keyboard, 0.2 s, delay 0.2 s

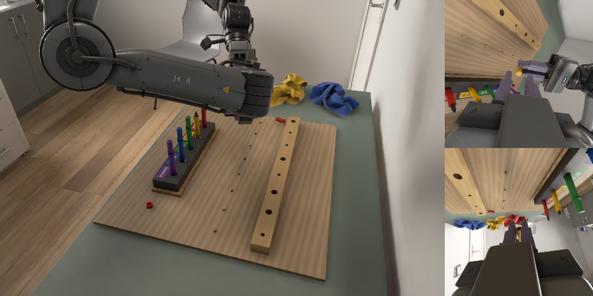R 43 452 773, -3 71 71, -100 0 -5, 13. L 41 413 823, 3 71 -71, 4 -71 -71, 30. Base. Camera 1426, -1 59 81, 100 1 0

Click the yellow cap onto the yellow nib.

R> x13 L> d1 f7 s8
